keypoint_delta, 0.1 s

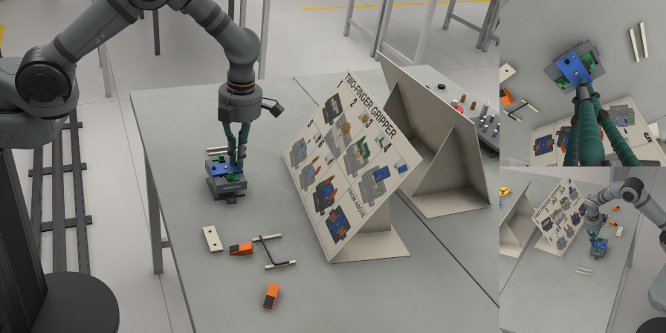R 9 699 1023, 1 100 0, -50 1 87, 8. Base. Camera 777, 3 57 82, 100 -6 0

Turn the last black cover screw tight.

R501499500490500505510500495 B500500500
